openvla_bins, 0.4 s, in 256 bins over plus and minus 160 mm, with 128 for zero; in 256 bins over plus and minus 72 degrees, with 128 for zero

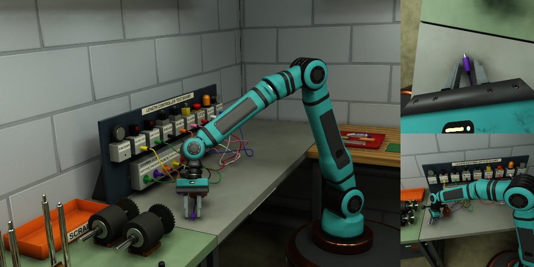R -26 278 1555, 1 98 -18, -100 3 9, 31. Camera 668, -5 -97 -25

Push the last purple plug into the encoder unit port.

127 118 126 128 128 128 0
